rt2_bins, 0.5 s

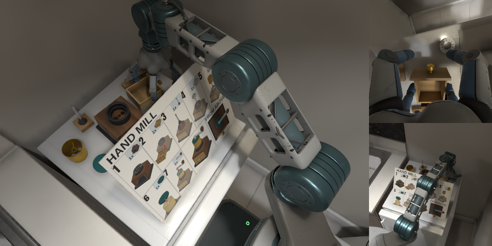R 683 -218 79, 0 -1 -100, -53 85 -1, 110, tips 0 -62 157, 62 0 157, 0 67 157, -67 0 157. Base. Camera 335 161 696, 25 -42 -87, -82 -57 5

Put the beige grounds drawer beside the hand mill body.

0 124 134 115 127 130 150 103 128 128 128 128 128 128 128 125 127 131 128 127 128 128 128
